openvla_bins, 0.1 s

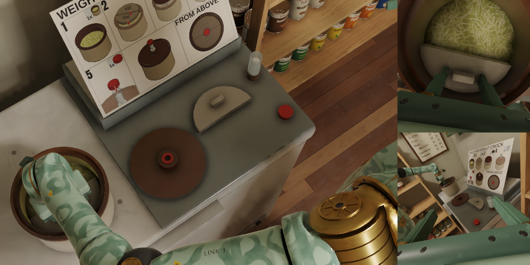R 434 -234 1163, -97 21 12, -10 -81 58, 110. L -280 167 1179, -2 41 91, 81 -53 26, 58. Base. Camera 2133, 2 -41 -91

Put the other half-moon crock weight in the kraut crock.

128 128 128 128 128 128 255 128 126 123 128 128 128 134 128 128 128
